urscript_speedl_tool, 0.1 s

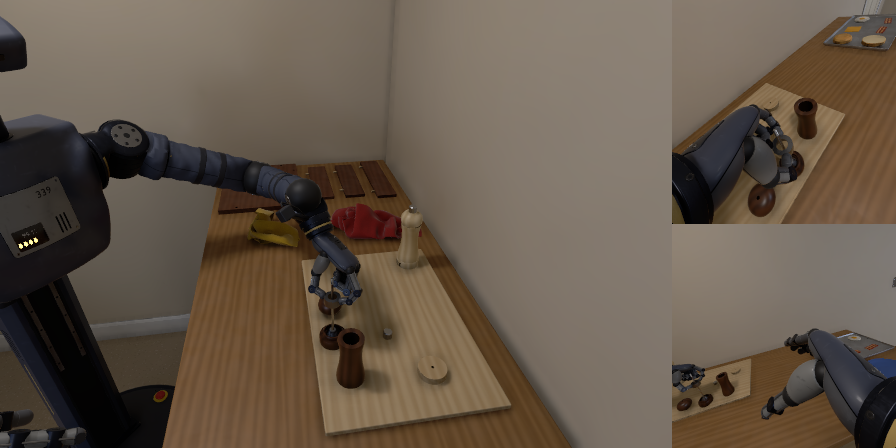R -280 366 228, 58 56 60, 81 -36 -46, 96, tips 15 -12 123, 21 106 124, 4 106 125, -13 107 122, -28 104 102. L -12 556 612, -17 91 -37, -91 0 41, 17, tips 17 -25 107, 17 -68 108, 7 -45 63, -10 -43 56, -22 -41 51. Base. Camera 1537, 0 52 85, 100 1 0

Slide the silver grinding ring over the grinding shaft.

speedl(in_tool([0.000, 0.000, 0.000, 0.00, 0.00, 0.00]), a=5) # right
rq_move(0) # right
set_thumb([0.000, 0.000, 0.000]) # right
set_index([0.000, 0.000, 0.000]) # right
set_middle([0.000, 0.000, 0.000]) # right
set_ring([0.000, 0.000, 0.000]) # right
set_little([0.000, 0.000, 0.000]) # right
speedl(in_tool([-0.059, 0.004, 0.141, 0.00, 0.00, 0.00]), a=5) # left
rq_move(250) # left
set_thumb([0.000, 0.000, 0.000]) # left
set_index([0.000, 0.000, 0.000]) # left
set_middle([0.000, 0.000, 0.000]) # left
set_ring([0.000, 0.000, 0.000]) # left
set_little([0.000, 0.000, 0.000]) # left
set_base([0.000, 0.000, 0.00])
